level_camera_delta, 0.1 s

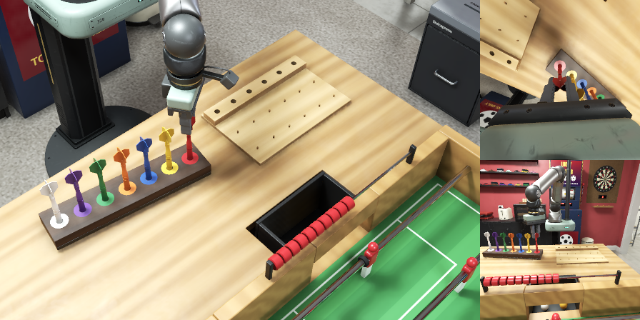R -90 989 946, -1 100 0, -20 0 -98, 20. Base. Camera 1130, 1 76 65, 100 -1 0

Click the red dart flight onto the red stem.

R500513500500500500480 B500500500
